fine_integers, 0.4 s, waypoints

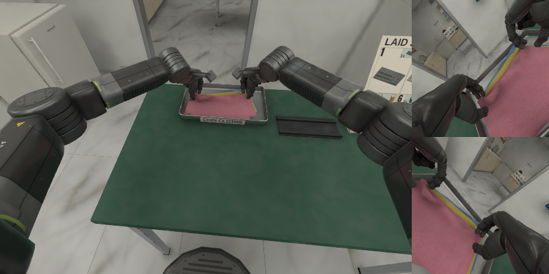R 692 -90 50, 8 0 -100, 95 29 8, 18, tips 15 29 124, 24 63 126, 6 63 125, -10 40 66, -22 39 59. L 673 107 45, 8 1 -100, -98 21 -8, 23, tips 15 -28 124, 24 -65 125, 7 -66 126, -10 -40 66, -21 -39 59. Base. Head 6 49. Camera 96 8 516, 62 6 -78, 10 -100 0
69250,-8987,4964,18263,24725,683,1835,1531,2942,12424,2403,6263,12575,619,6291,12536,-1005,4009,6608,-2152,3921,5934,67310,10741,4545,-19360,23864,-736,2272,1536,-2777,12418,2363,-6518,12504,674,-6582,12555,-1010,-3988,6607,-2116,-3903,5944,0,0,0,983,8501

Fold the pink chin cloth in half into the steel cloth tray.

67561,-9372,6331,16721,25694,76,574,1540,3567,12426,2404,5668,12577,619,5662,12541,-1007,4011,6623,-2103,3928,5878,67392,10696,5772,-19360,23861,-738,2255,1532,-2789,12418,2358,-6511,12505,677,-6573,12557,-1016,-3996,6601,-2087,-3894,5951,12,-2,-2,1006,8489
